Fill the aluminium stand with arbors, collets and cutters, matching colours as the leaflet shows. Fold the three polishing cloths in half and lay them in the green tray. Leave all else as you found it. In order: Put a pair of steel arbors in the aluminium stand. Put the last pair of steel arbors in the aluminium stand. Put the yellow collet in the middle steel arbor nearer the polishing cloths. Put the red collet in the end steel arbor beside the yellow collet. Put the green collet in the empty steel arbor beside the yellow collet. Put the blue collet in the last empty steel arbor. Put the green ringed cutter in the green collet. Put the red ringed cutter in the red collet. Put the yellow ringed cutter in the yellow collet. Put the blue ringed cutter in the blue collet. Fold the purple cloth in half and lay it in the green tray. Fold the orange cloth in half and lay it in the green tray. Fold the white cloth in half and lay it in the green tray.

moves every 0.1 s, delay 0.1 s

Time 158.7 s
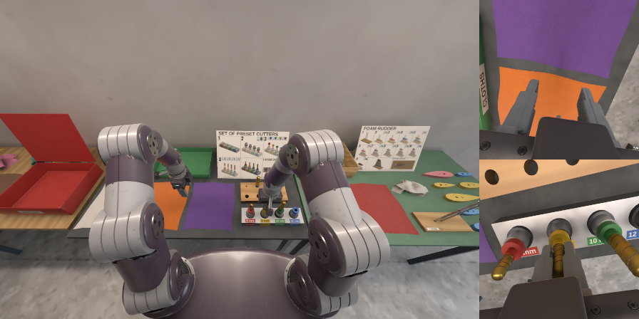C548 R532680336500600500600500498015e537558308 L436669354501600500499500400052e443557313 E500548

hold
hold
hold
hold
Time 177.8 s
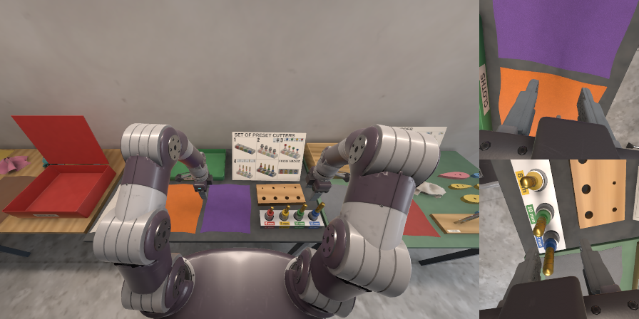C548 R577655339500600500502500600052e560547295 L460669350500600500499500400052e456555310 E500548

L516499497 B502516499
L516499497 B503516499
L515499496 B503516500
L515499497 B502517500
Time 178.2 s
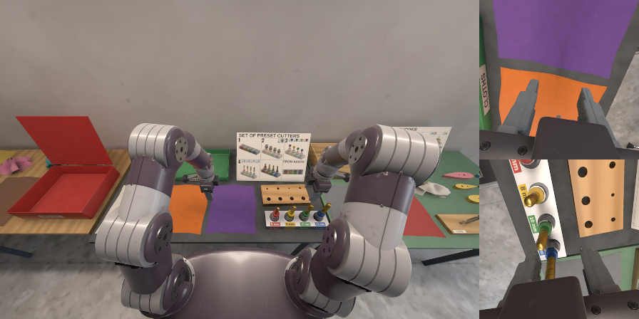C548 R577655339500600500502500600052e560547295 L466669349500600500499500400052e460555310 E500548

L516499497 B502517500
L516499496 B502517500
L516500497 B502517500
L517500497 B503518499
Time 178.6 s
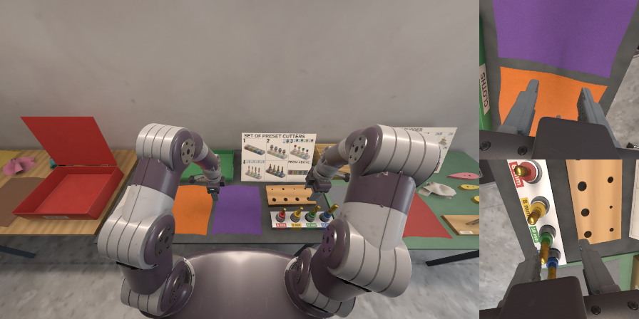C548 R577655339500600500502500600052e560547295 L473669348500600500499500400052e464555309 E500548

L517499497 B503518499
L516499497 B503518500
L516499496 B502517500
L517499496 B502517500
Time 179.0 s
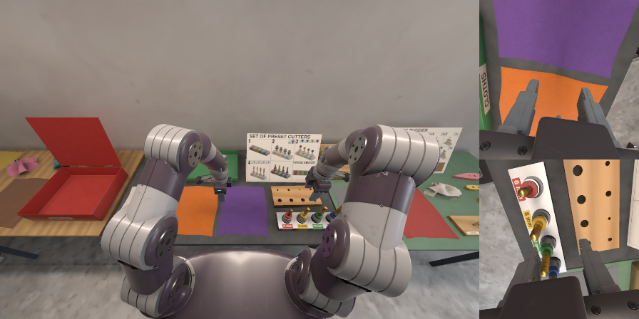C548 R577655339500600500502500600052e560547295 L481669347500600500499500400052e468556308 E500548

L517500496 B502518499
L516500496 B503518499
L516499497 B503518500
L516499498 B503517500
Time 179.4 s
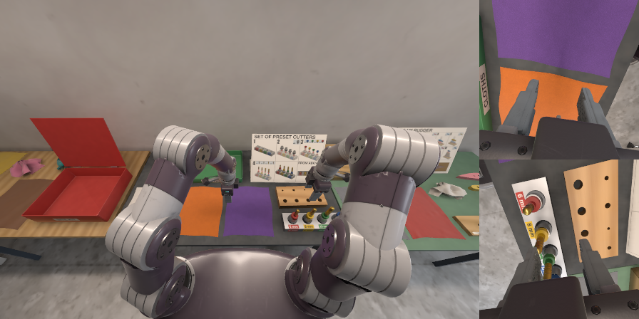C548 R577655339500600500502500600052e560547295 L488669346500600500499500400052e472556308 E500548

L516499497 B502517500
L516499496 B502517500
L516499496 B502518499
L516500496 B503517499
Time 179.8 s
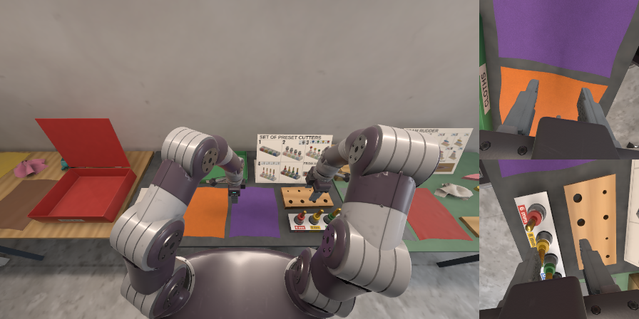C548 R576655339500600500502500600052e560547295 L495669345500600500499500400052e475557307 E500548

L515500497 B503516500
L516499497 B502517500
L515499497 B502517500
L514499496 B502516500
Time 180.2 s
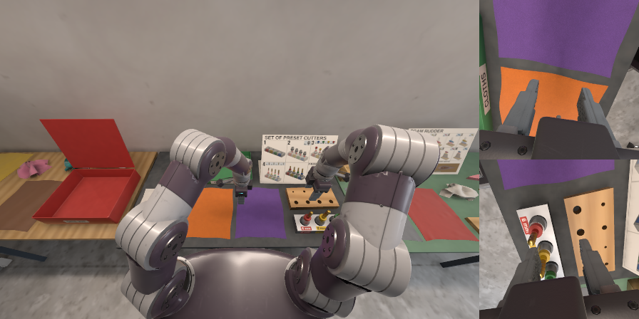C548 R576655339500600500502500600052e560547295 L502669343500600500499500400052e479558306 E500548

L514499497 B502515500
L515499497 B502515499
L514499497 B503515499
L513500497 B502515500
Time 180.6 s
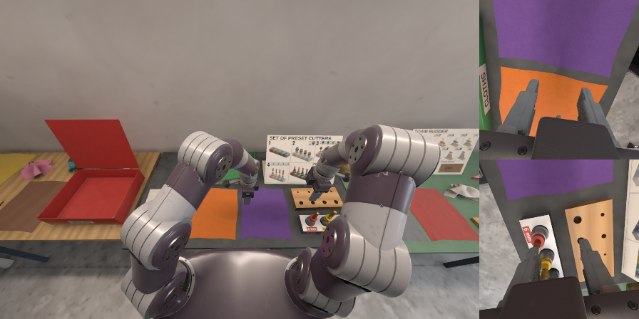C548 R577655339500600500502500600052e560547295 L509669342500600500499500400052e483559306 E500548

L512500498 B502515500
L512499497 B502514500
L512499497 B502513500
L512499497 B502513500
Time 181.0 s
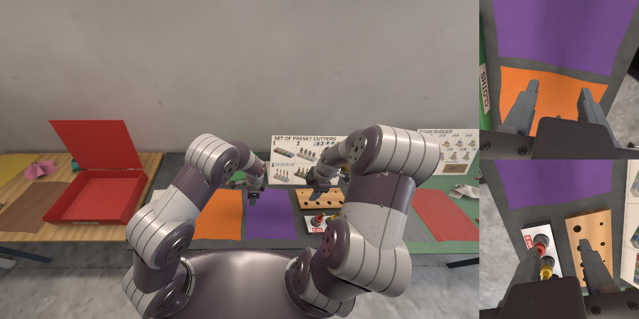C548 R577655339500600500502500600052e560547295 L514669342500600500499500400052e486560305 E500548

L512499497 B502513499
L511499498500499500500 B502512499
L510499498 B501511500
L510499497 B501511500
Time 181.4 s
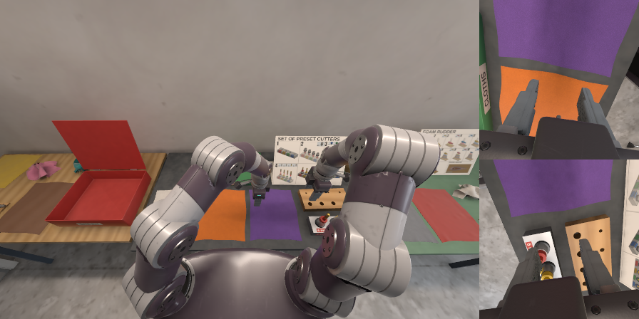C548 R577655339500600500502500600052e560547295 L520669341500600500500500400052e489561305 E500548

L509499497 B502510500
L508499498 B502510500
L508500498 B501510500
L507500498 B501509500
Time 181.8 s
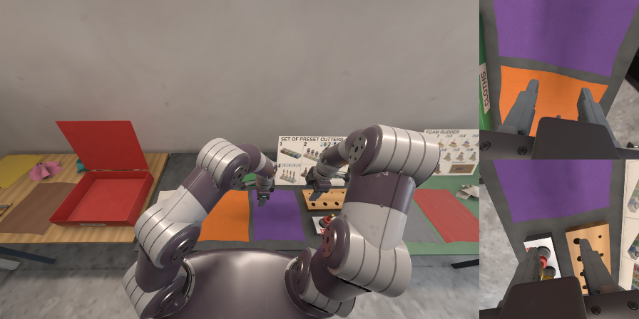C548 R576655339500600500502500600052e559547295 L524669340500600500500500400052e491563304 E500548

L507499498 B501508500
L507498498 B501507500
L506499498 B501507499
L505500498 B501506499
